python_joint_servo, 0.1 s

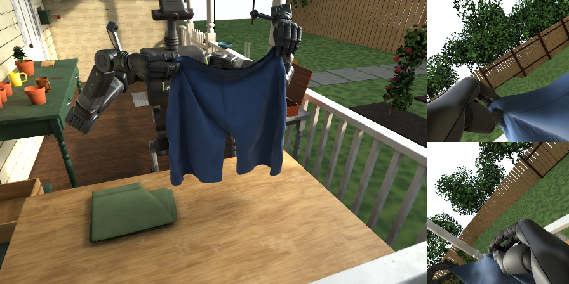R joints 65 37 -24 109 71 -53 96, 512 -90 562, 10 99 0, 99 -10 0, 0, tips 16 52 120, 28 55 125, 3 57 125, -13 51 122, -28 52 109. L joints 83 44 -24 97 65 -81 22, 544 245 565, 50 -31 -81, -79 21 -57, 0, tips 15 -48 121, 23 -58 127, 5 -58 125, -13 -50 122, -28 -52 109. Torso joints 331. Base. Camera 1336 -247 756, -82 28 -50, 32 95 0
right.servo_j([1.130, 0.648, -0.411, 1.905, 1.242, -0.917, 1.672])
right.gripper.move(0.000)
right.move_thumb(0.016, 0.052, 0.120)
right.move_index(0.028, 0.055, 0.125)
right.move_middle(0.003, 0.057, 0.125)
right.move_ring(-0.013, 0.051, 0.122)
right.move_little(-0.028, 0.052, 0.109)
left.servo_j([1.455, 0.760, -0.421, 1.695, 1.131, -1.419, 0.381])
left.gripper.move(0.000)
left.move_thumb(0.015, -0.048, 0.121)
left.move_index(0.023, -0.058, 0.127)
left.move_middle(0.005, -0.058, 0.125)
left.move_ring(-0.013, -0.050, 0.122)
left.move_little(-0.028, -0.052, 0.109)
torso.move(0.331)
base.move(0.000, 0.000, 0.000)

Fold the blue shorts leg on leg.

right.move_thumb(0.021, 0.076, 0.104)
right.move_index(0.019, 0.036, 0.116)
right.move_middle(0.005, 0.046, 0.120)
right.move_ring(-0.013, 0.051, 0.121)
left.servo_j([1.456, 0.760, -0.420, 1.695, 1.132, -1.419, 0.380])
left.move_thumb(0.020, -0.076, 0.104)
left.move_index(0.019, -0.033, 0.115)
left.move_middle(0.005, -0.047, 0.120)
left.move_little(-0.027, -0.052, 0.109)
